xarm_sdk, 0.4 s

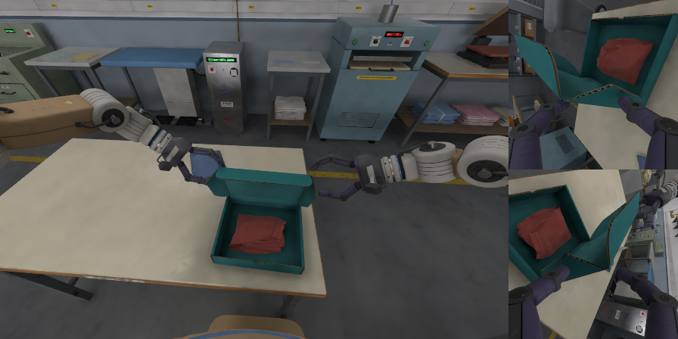R 453 -155 282, 21 82 -53, 44 41 80, 61, tips 0 -39 146, 0 39 146. L 482 152 261, -4 -75 -66, -21 66 -72, 62, tips 0 40 146, 0 -39 147. Base. Camera 99 4 676, 70 4 -71, 6 -100 0
right.set_servo_cartesian([452.9, -155.2, 282.2, 123.6, -16.1, 155.4])
right.set_gripper_position(411)
right.move_thumb(0.0, -39.0, 146.1)
right.move_index(0.0, 38.5, 146.1)
left.set_servo_cartesian([482.4, 151.8, 260.9, -132.5, -10.6, -173.3])
left.set_gripper_position(417)
left.move_thumb(0.0, 39.8, 145.8)
left.move_index(0.0, -38.6, 146.9)
base.move(0.0, 0.0, 0.0)

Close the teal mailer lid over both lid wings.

right.set_servo_cartesian([458.5, -143.4, 259.0, 125.1, -17.2, 159.8])
right.set_gripper_position(408)
right.move_thumb(0.0, -38.8, 145.6)
right.move_index(0.0, 38.3, 146.1)
left.set_servo_cartesian([482.2, 151.8, 261.0, -132.4, -10.6, -173.3])
left.move_thumb(0.0, 40.2, 145.8)
left.move_index(0.0, -38.4, 146.4)
base.move(0.0, -0.2, 0.0)
